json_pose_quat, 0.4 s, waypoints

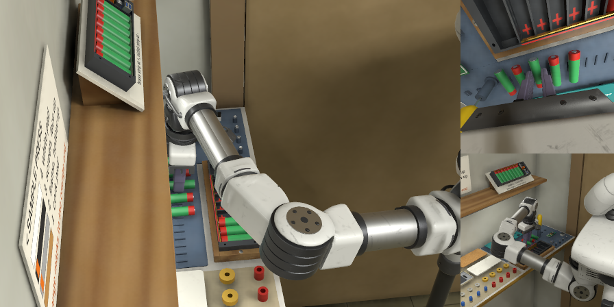R 677 -341 21, 10 -3 -99, 25 97 0, 17. Camera 899 635 1021, -23 -69 -68, -95 32 0
{"arm": {"position": [0.677, -0.341, 0.021], "rotation": [0.051, 0.124, 0.991, -0.008], "gripper": 0.017}}

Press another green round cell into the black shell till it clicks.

{"arm": {"position": [0.673, -0.337, 0.041], "gripper": 0.010}}
